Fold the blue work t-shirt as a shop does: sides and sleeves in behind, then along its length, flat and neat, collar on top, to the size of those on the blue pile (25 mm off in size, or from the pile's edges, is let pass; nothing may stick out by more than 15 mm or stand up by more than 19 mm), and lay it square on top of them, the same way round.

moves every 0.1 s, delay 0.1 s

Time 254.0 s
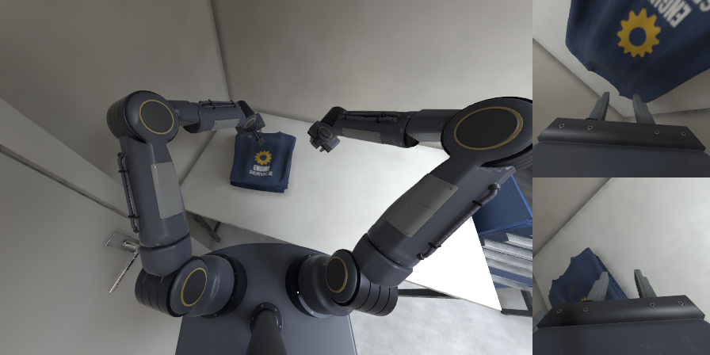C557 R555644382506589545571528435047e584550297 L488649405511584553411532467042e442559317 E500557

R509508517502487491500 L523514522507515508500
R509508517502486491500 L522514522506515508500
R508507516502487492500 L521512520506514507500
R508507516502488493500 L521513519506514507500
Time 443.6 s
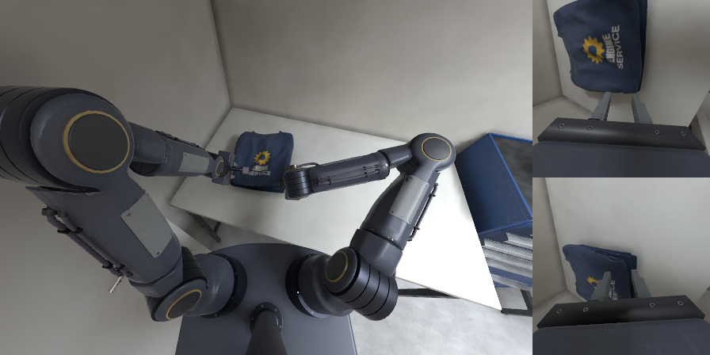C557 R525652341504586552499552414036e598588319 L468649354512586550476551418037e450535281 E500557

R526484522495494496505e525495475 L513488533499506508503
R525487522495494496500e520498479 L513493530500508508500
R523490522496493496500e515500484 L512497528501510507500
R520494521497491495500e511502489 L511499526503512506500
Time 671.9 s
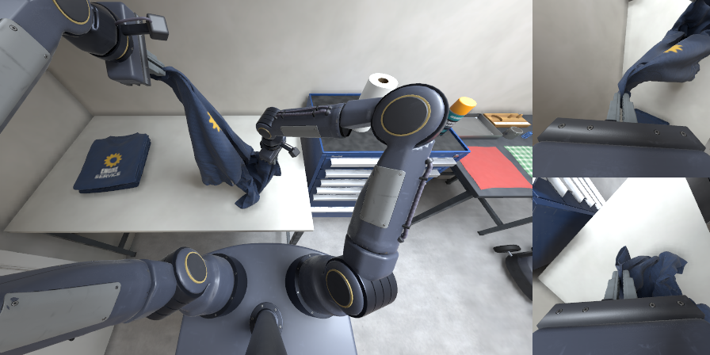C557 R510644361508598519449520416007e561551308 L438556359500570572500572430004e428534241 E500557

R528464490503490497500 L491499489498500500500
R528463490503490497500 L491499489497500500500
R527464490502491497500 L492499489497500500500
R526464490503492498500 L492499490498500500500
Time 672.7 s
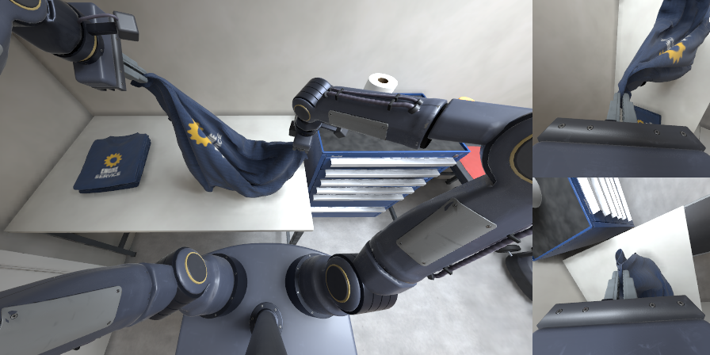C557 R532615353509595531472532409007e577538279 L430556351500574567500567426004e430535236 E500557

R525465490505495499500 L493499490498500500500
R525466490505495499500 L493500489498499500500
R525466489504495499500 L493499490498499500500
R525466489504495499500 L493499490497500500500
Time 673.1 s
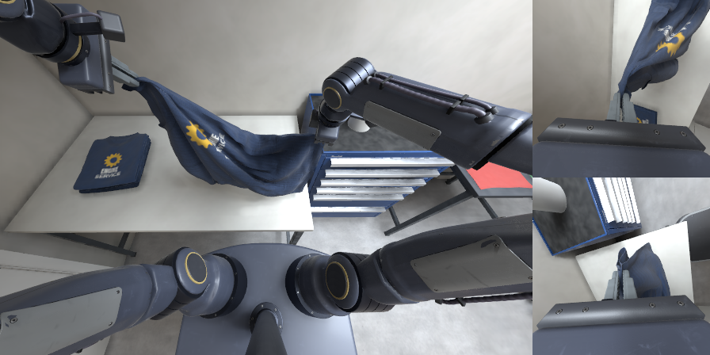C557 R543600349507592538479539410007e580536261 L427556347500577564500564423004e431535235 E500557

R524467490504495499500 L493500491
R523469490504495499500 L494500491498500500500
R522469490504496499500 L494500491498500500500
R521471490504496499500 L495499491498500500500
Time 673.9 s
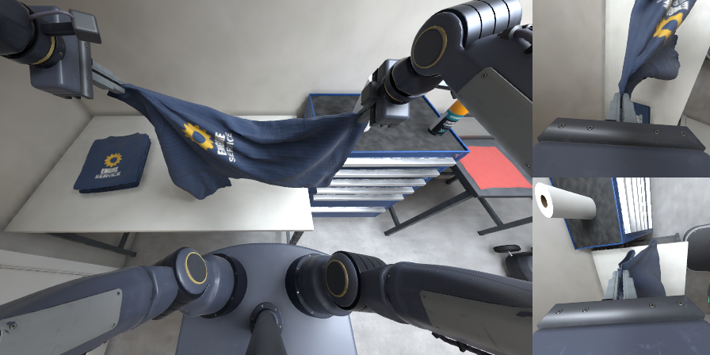C557 R561575342503587549492549413006e578536238 L422556341500580559500559420004e432535233 E500557

R517477492503497499500 L496500493
R516478493503497500500 L496500494499500500500
R514480493502497500500 L497500494499500500500
R513483494502497499500 L497499495
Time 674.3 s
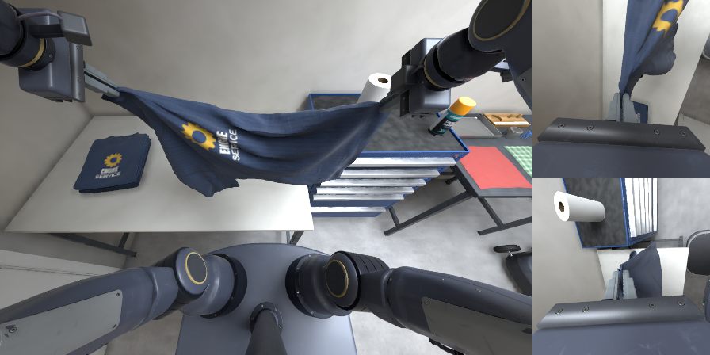C557 R568565339502585553496553415006e577537233 L420557338500582558500558418004e432535232 E500557

R512484494502498499500 L497499495499500500500
R510486495502498500500 L497500495499500500500
R509487496502499500500 L498500496499500500500
R506492497
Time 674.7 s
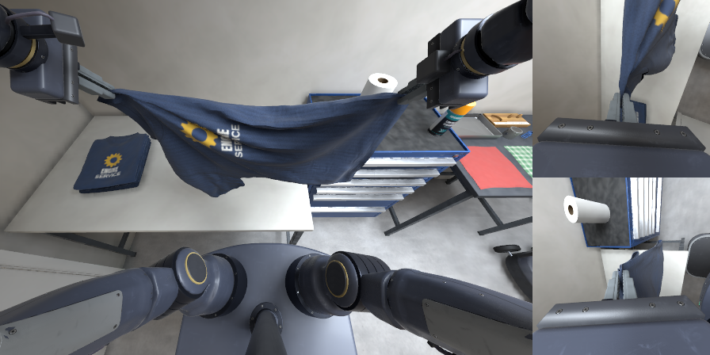C557 R573559337500583555499555417006e577538231 L419557336500582557500557418004e432535231 E500557

L499499499
hold
hold
hold
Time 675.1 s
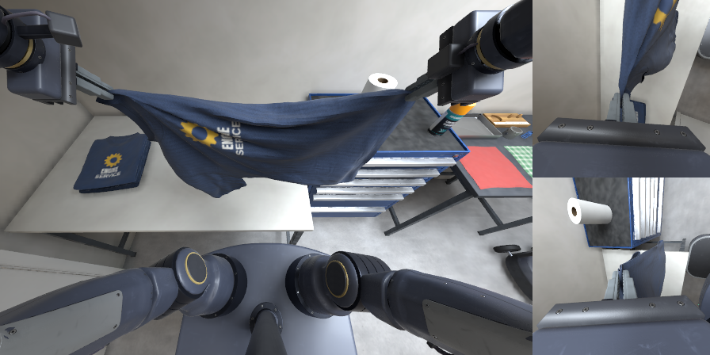C557 R575557336500583556500556417006e577538231 L419556336500583556500556417004e432535231 E500557

hold
B500502500
B500510500
B500523500
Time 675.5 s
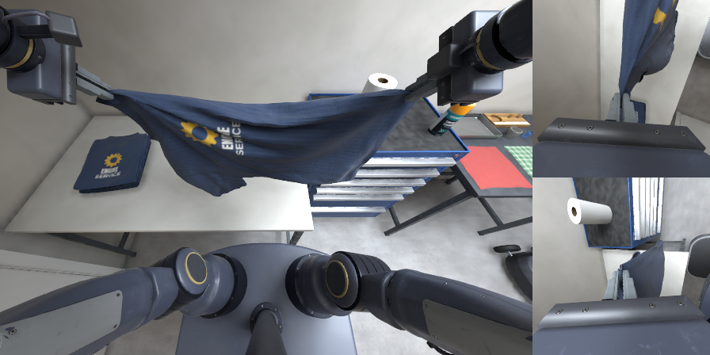C557 R575557336500583556500556417006e577538231 L419556336500583556500556417004e432535231 E500557

B500538500
R494498500500499499500 B500550500
B500558500
B501561500
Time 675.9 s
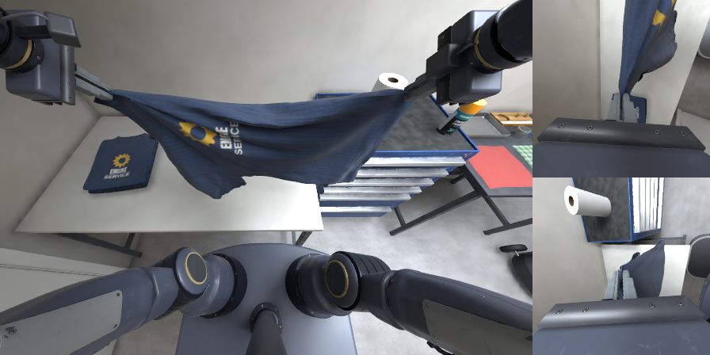C557 R574557336500583556500556417006e577538231 L418557336500583556500556417004e432535231 E500557

L502499499 B501562500
B500556500
B500548500
R503500498 B500537500
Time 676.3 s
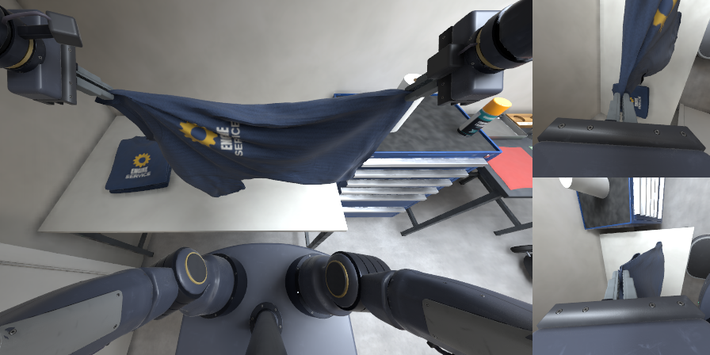C557 R575557336500583556501556417006e578538231 L419557336500583556500556417004e433535231 E500557

B500523500
hold
hold
hold
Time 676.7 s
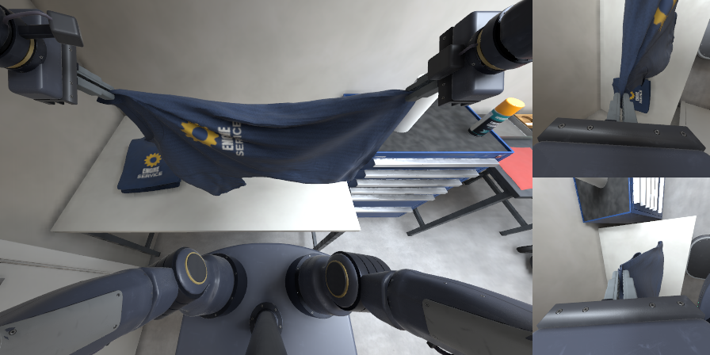C557 R575557336500583556501556417006e579538231 L419557336500583556500556417004e434535231 E500557

hold
hold
hold
hold
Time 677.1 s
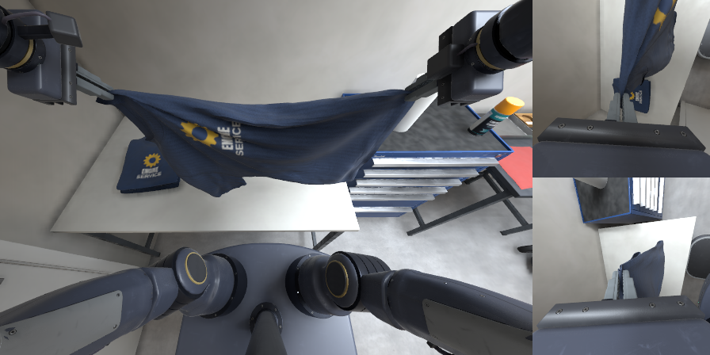C557 R575557336500583556500556417006e577538231 L419557336500583556500556417004e433535231 E500557

hold
hold
hold
hold
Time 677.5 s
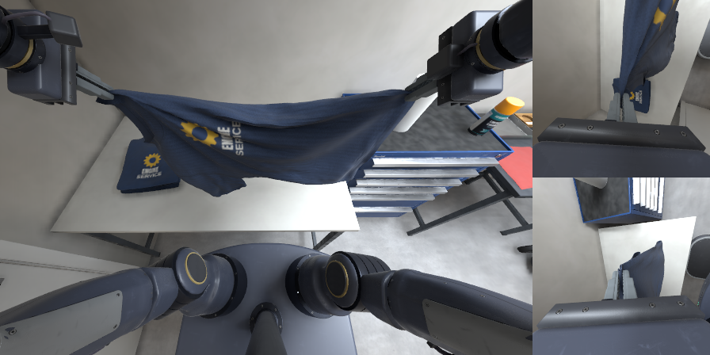C557 R575557336500583556501556417006e577538231 L419557336500583556500556417004e432535231 E500557

hold
hold
hold
hold
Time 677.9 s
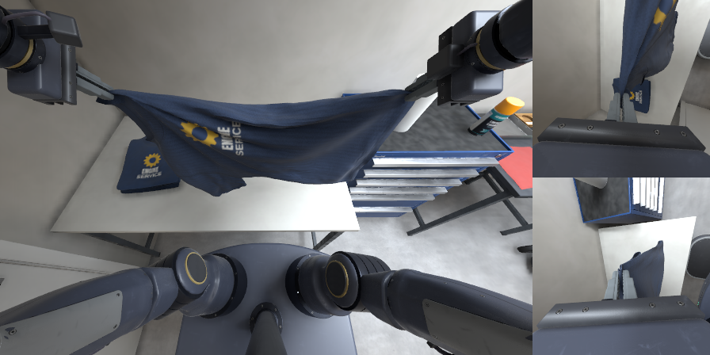C557 R575557336500583556501556417006e577538231 L419557336500583556500556417004e432535231 E500557

hold
hold
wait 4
R501500493499500500500 L500500493499500500500
R502500487498500500500 L501500487497500500500
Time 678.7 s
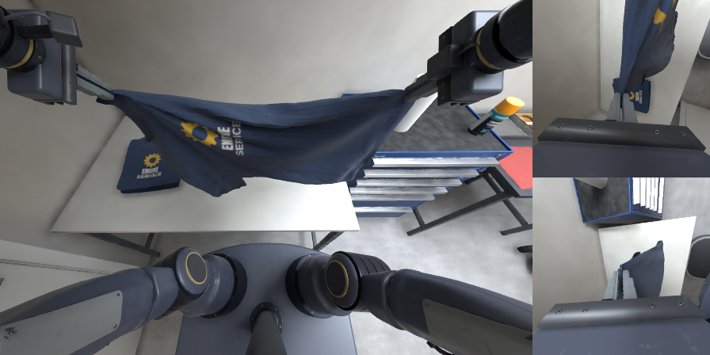C557 R575557336500583556501556417006e577538231 L419557336500583556500556417004e433535231 E500557

R503501481496500500500 L501501481496500500500
R503502478495500500500 L501502478496500500500
R503505475495500500500 L501505475495500500500
R504507473494500500500 L502507473493500500500
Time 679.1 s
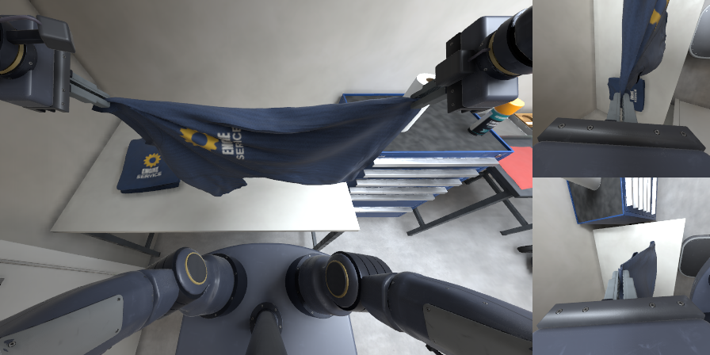C557 R576558329500586552500552414006e577539228 L419557329500585552500552415004e434536228 E500557

R504510472493500500500 L502510472492500500500
R504512472493500500500 L501512471492500500500
R504514472492500500500 L501515472492500500500
R504517472492500500500 L502518472492500500500
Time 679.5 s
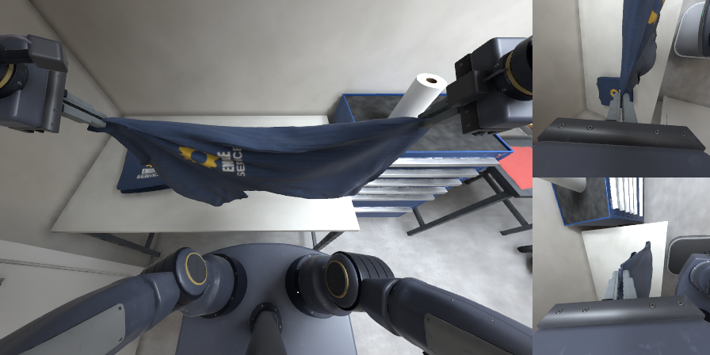C557 R577562318500590544500544410006e576541221 L420561318500590544500544410004e437538222 E500557

R503523473492500500500 L503523473492500500500e511505485
R503526475492500500500 L503526475492500500500e512505486
R503529480492500500500 L502529480492500500500
R502530487493500500500 L502530487493500500500
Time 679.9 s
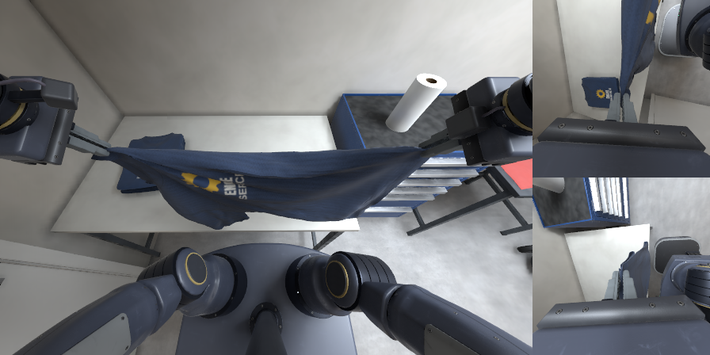C557 R579571307500594534500534406006e574544215 L421571307500594534500534406004e441540216 E500557

R501529494494500500500 L501528495495500500500
R501526499496500500500 L501526499496500500500
R501524501497500500500 L501524501497500500500
R501522501497500499500 L501522501497500500500
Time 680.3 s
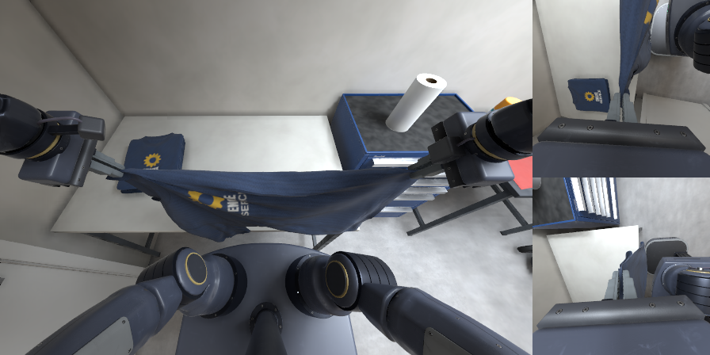C557 R579583304499597526500526403006e574545213 L422582304500597526500526403004e442541215 E500557

R501518501 L500517501
R501514501498500500500 L500514501498500500500
R500507500 L500508501
hold
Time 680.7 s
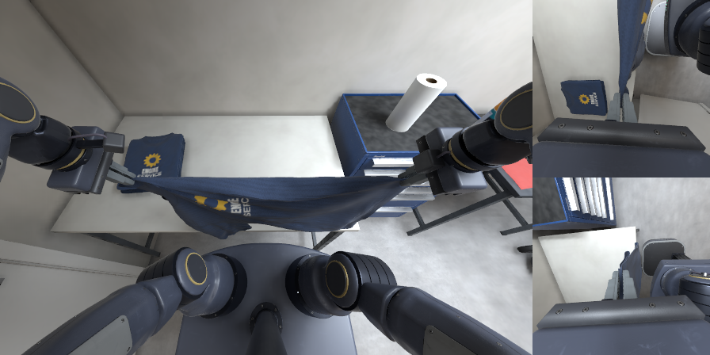C557 R580591304500597523500523403006e574545214 L422590304500597523500523403004e441540215 E500557

R500500500
hold
hold
hold
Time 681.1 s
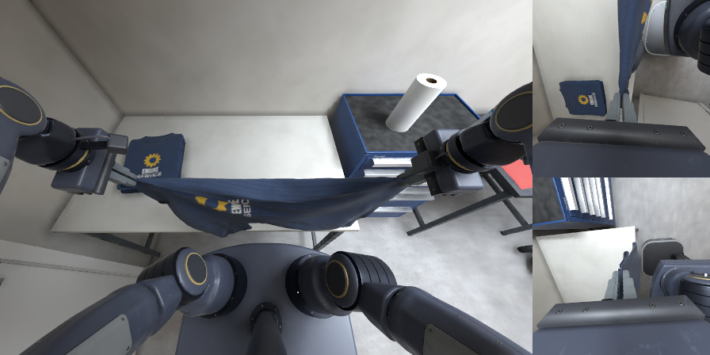C557 R580591304500597522500522403006e574544214 L422591304500597522500522403004e441540216 E500557

R500499501
L499500501
R499500501
hold
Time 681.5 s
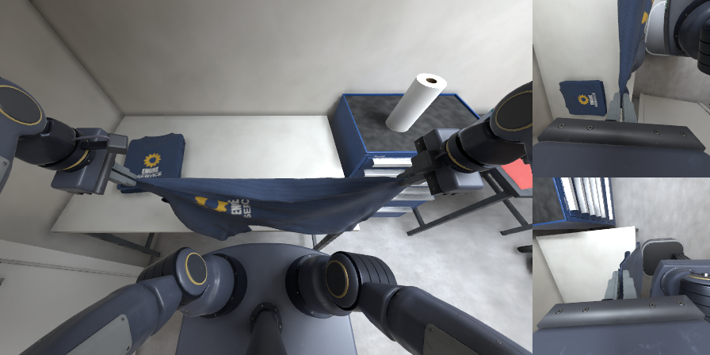C557 R580591305500597522500522403006e574544214 L422591304500597522500522403004e441540216 E500557

L500500500
hold
hold
hold
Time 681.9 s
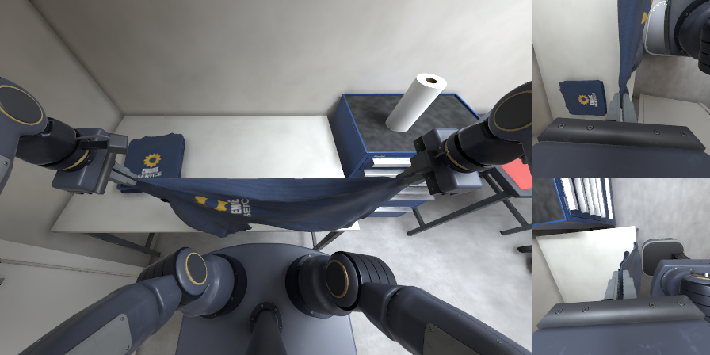C557 R580591305500597522500522403006e574544214 L422591305500597522500522403004e441540216 E500557

hold
hold
hold
hold
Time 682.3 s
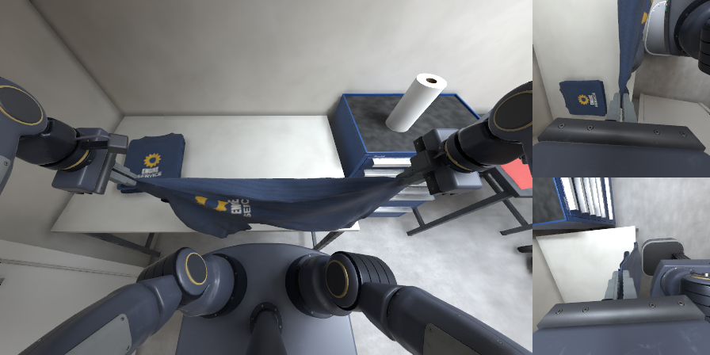C557 R580591305500597522500522403006e574544214 L422591305500597522500522403004e441540216 E500557

hold
hold
hold
R500506500 L500506500
R500514501 L500513500e503499501
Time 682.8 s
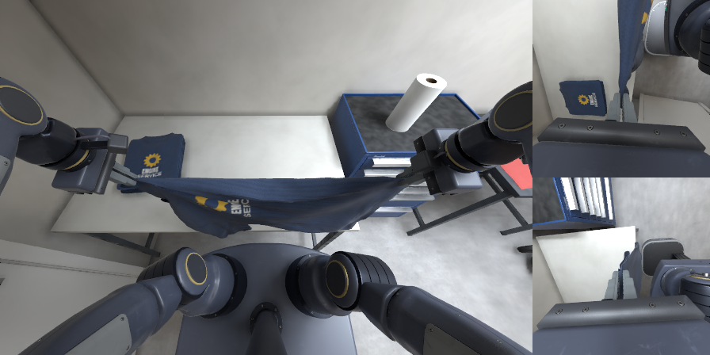C557 R580591305500597522500522403006e574544214 L422591305500597522500522403004e441540216 E500557

R500519501499500500500 L500517501e503499502
R501520501 L500518501499500500500
R500520502499500500500 L500519502
R500519504 L499519503
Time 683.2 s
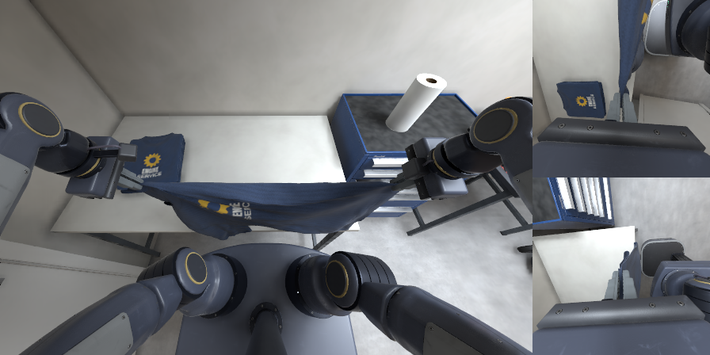C557 R580598305500598522500522402006e574544215 L422598305500598522500522402004e441540216 E500557

R500516509 L499517507500499500500
R500514516501499500500 L499516512
R499513525 L499515520501498500500
R499512533501499500500 L499514528502498500500
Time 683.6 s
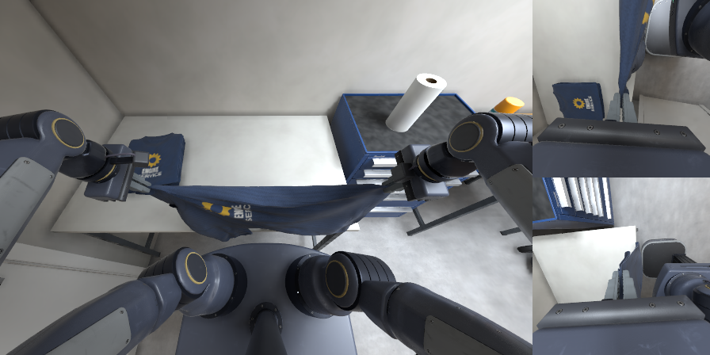C557 R580606309500598522501522402006e575542219 L422605308500598521500521402004e439539220 E500557

R499511539502499500500 L499513533
R498512541502498500500 L498514534502499500500
R498513540502498500500 L498515534503498500500
R498514539503498500500 L498516533503498500500
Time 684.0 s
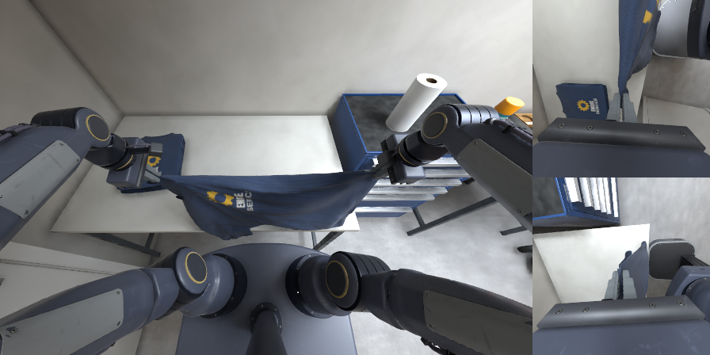C557 R579611324499597523503523403006e578537234 L421611320499597523502523403004e433535232 E500557

R498515538503499500500 L498517533503498500500
R497516539503499500500 L497518534504498500500
R497516541503498500500 L497519535504498501500
R497517542504498500500 L497519535504498501500
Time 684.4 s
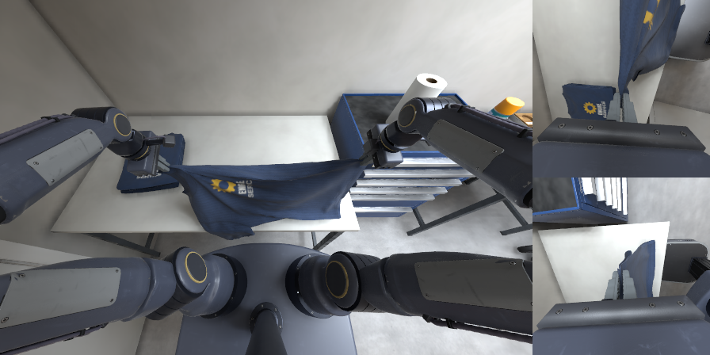C557 R578618340498596526505526404006e580535251 L420619335499596527505527404004e425534246 E500557

R498518541504498500500 L498520535504498500500
R498519541504499500500 L498522535504498500500
R497521541504499500500 L497524534504499500500
R497522540504499500500 L497524533504499501500
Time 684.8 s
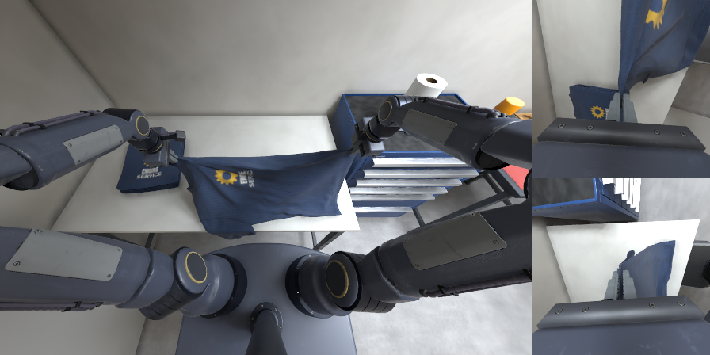C557 R577626358497595531507531405006e580537269 L419628350497595532508532406004e418537261 E500557

R497524539504498500500 L497525532504499501500
R497525539504499500500 L497527533504499500500
R497526538504499500500 L497528532504499500500
R497527537504499500500 L497528531504499500500e491519536
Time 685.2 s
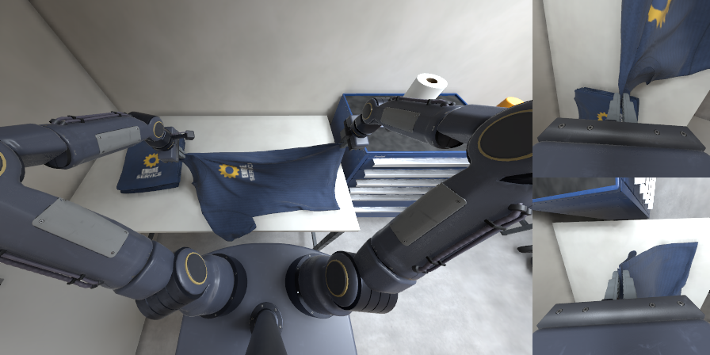C557 R575636375496594535509535407006e580542286 L418639364496593537509537407004e413542276 E500557

R497528536504499500500 L498528529504499501500e493519534
R497529535505499500500 L497528528504499501500
R497529532505499501500 L498528527505499500500
R497529529505499501500 L497527526505499500500
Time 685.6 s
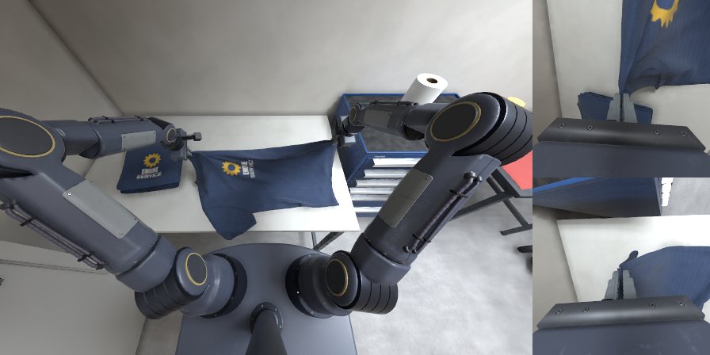C557 R574648391496592540510540409006e580551302 L417652377495591541509541409004e410550291 E500557

R497529528505500500500 L498528525504500501500
R498529527504500500500 L497527523504500501500
R498529525504500500500 L497527521504500500500
R498530523504500500500 L497526521504500500500
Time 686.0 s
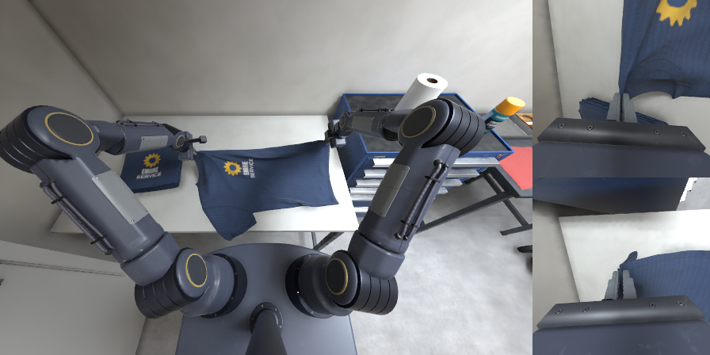C557 R573661403495589545510545411006e580562313 L416664387495589546509547412004e411558303 E500557

R498528522505500500500 L498525520504500501500
R498526520504500501500 L498523518504499501500
R499524518504500501500 L499521516
R499522517504500500500 L499520515503500500500
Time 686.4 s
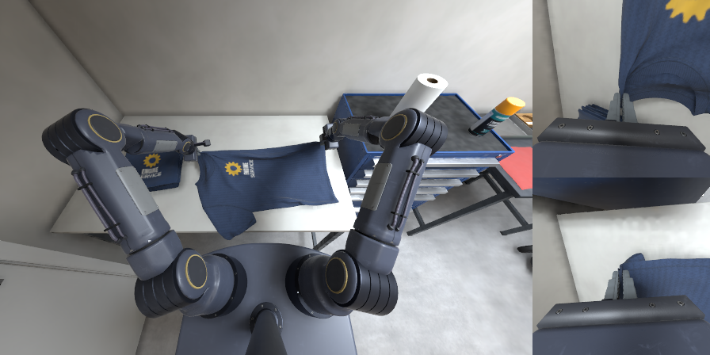C557 R572673413494587550510550414006e579573322 L415675396494586551509551415004e414566313 E500557

R498520516504500500500 L498519515504500500500
R498519515503500500500 L498517513504500500500
R499517513503500500500 L499515512503500501500
R499515511503500500500 L499514510502500501500
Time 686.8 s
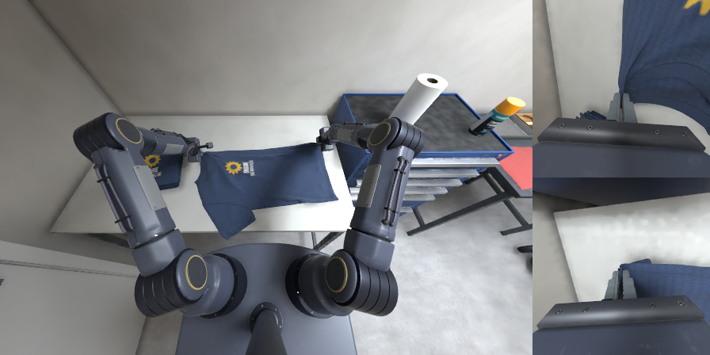C557 R571682420494584554509554416006e579583327 L414683403494584554509555417004e416574319 E500557

R499513510503500500500 L499512509502500500500
R499511508503500500500 L499510507502500500500
R499506504
R500502501 L501501501
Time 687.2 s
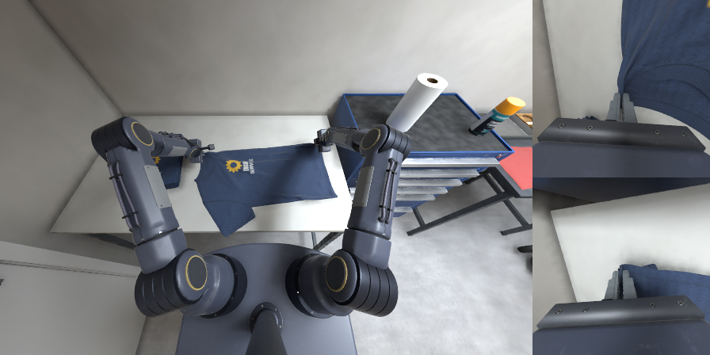C557 R571689424494582557510557418006e578590330 L414689407494582556509557418004e418579323 E500557

L500499499
hold
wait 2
L500499498
R500498498
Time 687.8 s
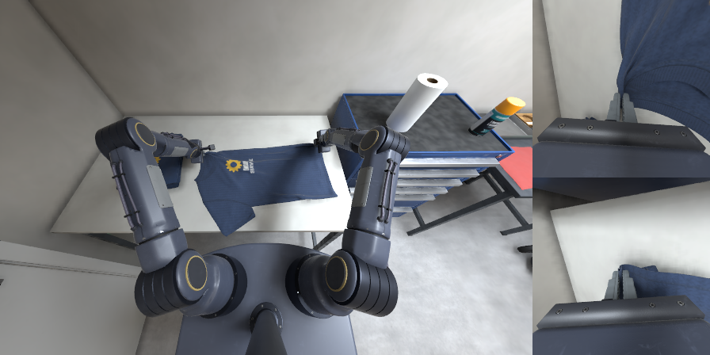C557 R571689425494582557509557419006e578591330 L414689407494582557509557418004e418580324 E500557

hold
hold
hold
hold
R500499499500500501514 L500499499500499500516
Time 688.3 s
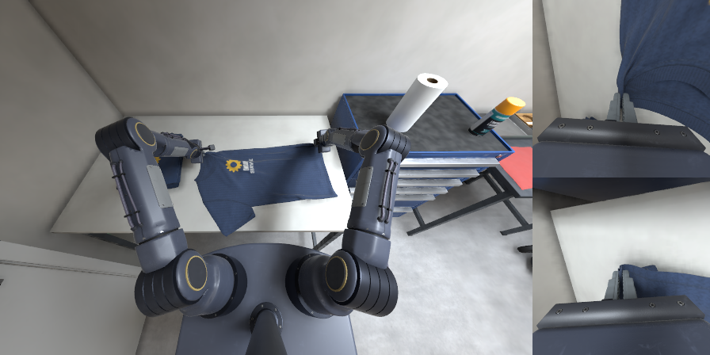C557 R571689425494582557509557419006e578591330 L414689407494582557509557418004e418580324 E500557

hold
R500499499500500500500 L501499499501500500500
hold
hold
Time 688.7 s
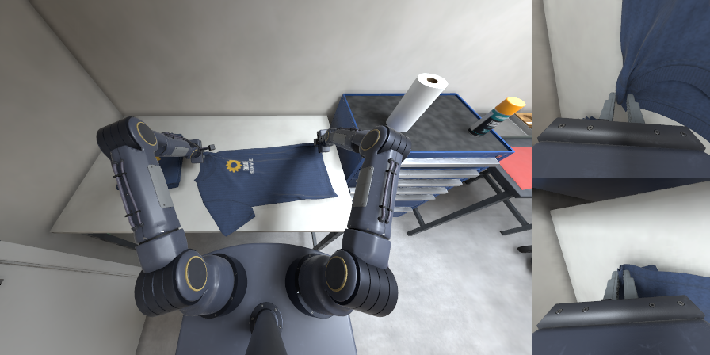C557 R571689425493582557509557419015e579591330 L414689407494582557509557419020e419580324 E500557

hold
R501497498500500500506 L499497498500500500506
R503493496 L497493496
R505486493500500500504 L496486493500500500504
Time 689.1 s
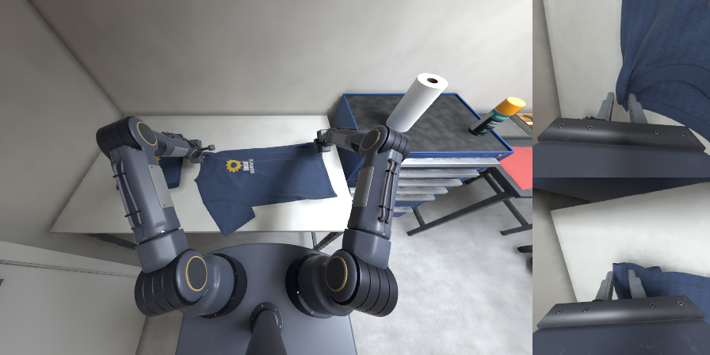C557 R571688424493582557509557418026e579591330 L414689407494582557509557419026e419579324 E500557

R505479489 L495479489
R504479488 L497479488499500500500
R503485488498500500500 L500485489498500500500
R502491488496500500500 L503491490497500500500
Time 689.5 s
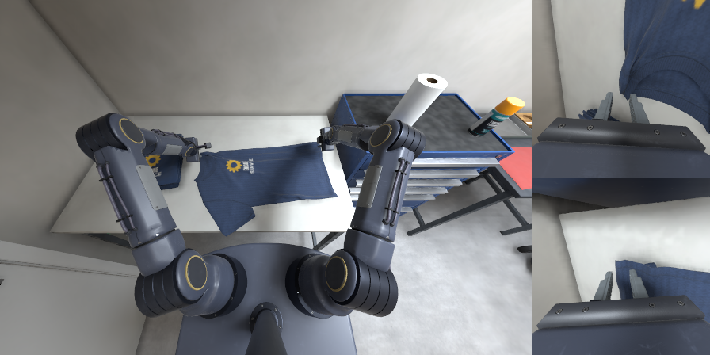C557 R573681421494582557509557418030e581584327 L412681403494582556509557418030e416574319 E500557

R501493487495500500500 L504493488495500499500
R501492484495500499503 L504492486494500499503
R501491481494500499500 L504491484494500499500
R502490478493500499504 L505490482493501499504
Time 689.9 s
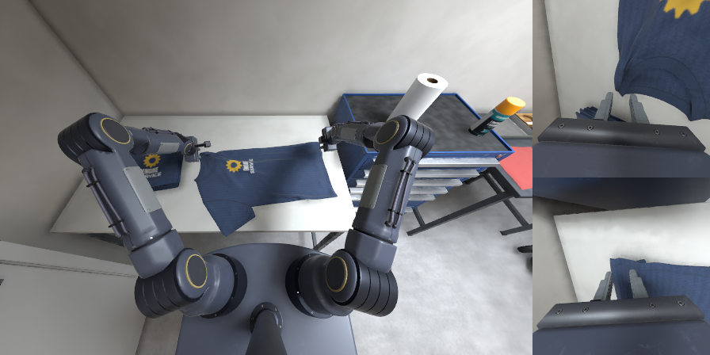C557 R573678415494586551510551415030e581579324 L414678398494586550509551414031e412571315 E500557

R503490476492501499500 L506491480492500499500
R503491475491501499506 L506491479492500499500
R503492474491500499500 L507492478491500499500
R504493473491500499508 L505493477491500499504
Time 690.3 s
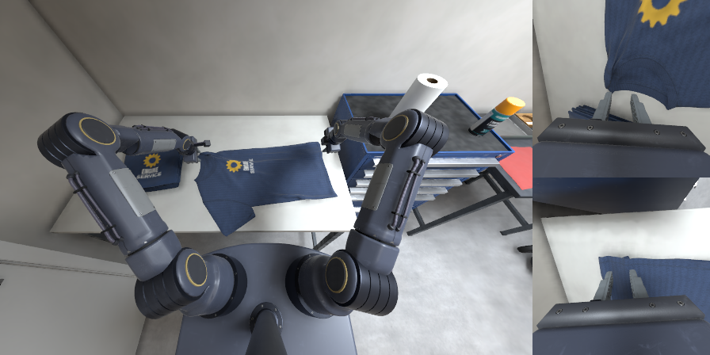C557 R574675405496591540509541409035e580572321 L416675390496591541510541409034e410567311 E500557

R503495472490500499500 L505495475491500499500
R503497471490500499500 L505497474490501499500
R504499470491500499500 L505499475491501499500
R504500470492500499503 L505501475492500499503
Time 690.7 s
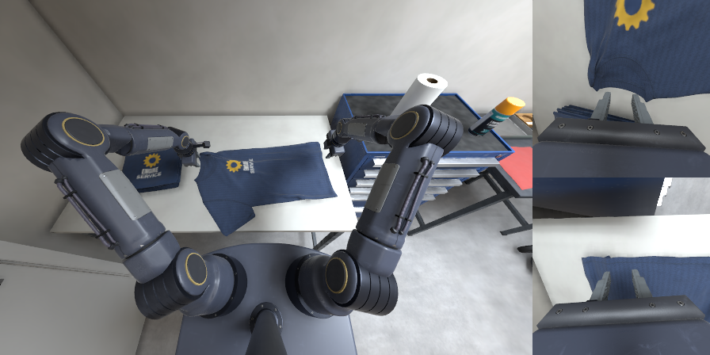C557 R576673394497596528510528404038e580567317 L418673380497596528510528404038e408564307 E500557

R504501470492500500500 L505502474492500499500
R504503471492500500500 L505503474492500499500
R505504472493501499500 L504504476493500500500
R505505472493501499500 L503506477493500500503
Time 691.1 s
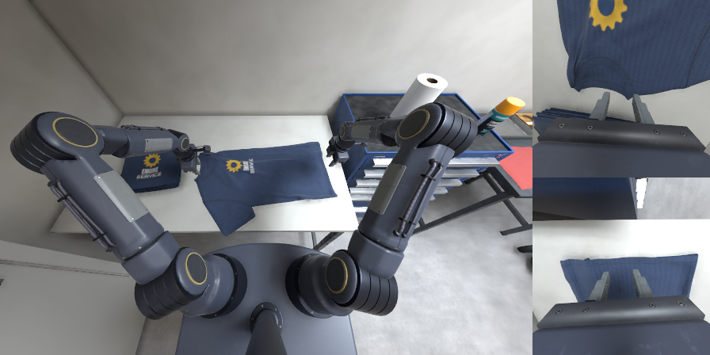C557 R577674382498599517510517402041e581564314 L420674370498599517510517402041e408563305 E500557

R504505474493500499500 L503507477493500499500
R505506476494500500504 L503507478494500499500
R504506478495500500500 L503507481495500499500
R504507479495500499500 L502507482495501500500
